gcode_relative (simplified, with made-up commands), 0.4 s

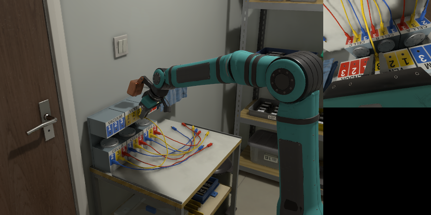R 803 49 189, 52 16 -84, -30 95 -1, 12. Base. Camera -284 763 769, 74 -55 -39, -61 -79 -2

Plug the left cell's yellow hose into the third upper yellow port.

G91 G1 X-1.5 Y0.0 Z7.4 A0.3 B0.1 C-0.1 S27.5
M100 (base) -0.3 0.0 0.0
